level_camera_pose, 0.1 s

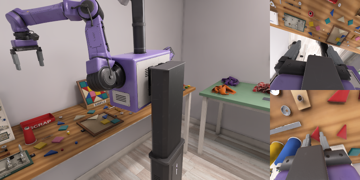R -7 549 1451, 0 100 0, -78 0 -63, 33. L -518 127 798, 0 100 0, 61 0 79, 94. Base. Camera 577, -2 33 94, 100 5 0
R498637613500600500422500437033 L370532449500600500561500579094 B500500500

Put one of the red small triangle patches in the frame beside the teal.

R497625610500600500423500436027
